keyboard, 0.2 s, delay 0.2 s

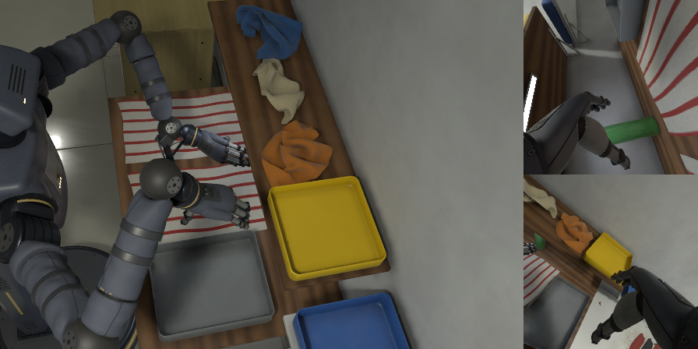R 27 1033 552, 0 100 0, 97 0 23, 96, tips 15 -12 123, 21 106 124, 4 106 125, -13 107 122, -28 104 102. L 100 1428 994, 77 45 45, -56 14 82, 96, tips 15 12 123, 21 -106 124, 4 -106 125, -13 -107 122, -28 -104 102. Base. Camera 2424, 10 84 54, 99 -12 0

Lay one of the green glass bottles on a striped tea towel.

L> d14 f10 w2 i3 e2
